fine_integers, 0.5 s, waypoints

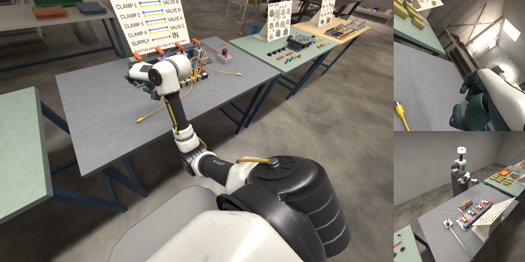R 594 -149 151, 47 9 -88, 68 60 42, 13, tips 17 27 106, 17 67 108, 6 43 74, -10 41 66, -21 39 59. Base. Camera 102 -49 504, 43 -38 -82, -59 -80 6
59432,-14873,15132,11843,24406,4070,1290,1723,2724,10630,1725,6679,10769,644,4348,7395,-967,4062,6635,-2131,3892,5942,0,0,0

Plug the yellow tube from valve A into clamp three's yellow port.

55385,-13977,9326,17515,25869,5502,1290,1727,2680,10685,1745,6685,10769,643,4355,7412,-972,4052,6564,-2111,3895,5948,-4,1,0
